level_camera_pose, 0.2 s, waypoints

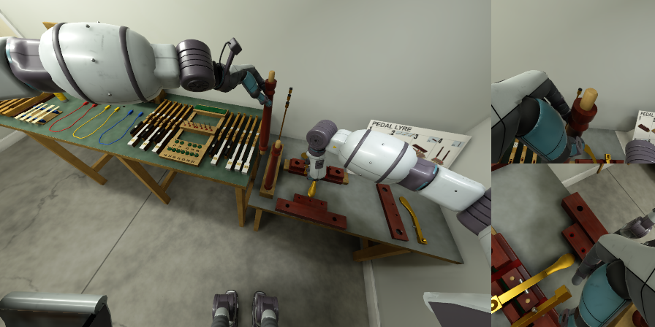R 309 659 448, 0 86 51, 13 50 -85, 28, tips 21 24 154, 22 91 154, 9 54 93. L 72 312 499, 73 68 -9, -11 -1 -99, 10, tips 22 -38 153, 23 -80 154, 9 -56 79. Base. Camera 789, 0 81 59, 100 0 0
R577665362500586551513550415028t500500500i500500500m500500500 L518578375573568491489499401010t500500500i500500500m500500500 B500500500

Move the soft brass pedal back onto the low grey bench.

R576665360511580559472560425028 L518578375573568491488499401000t503476492i504523491 B499500500
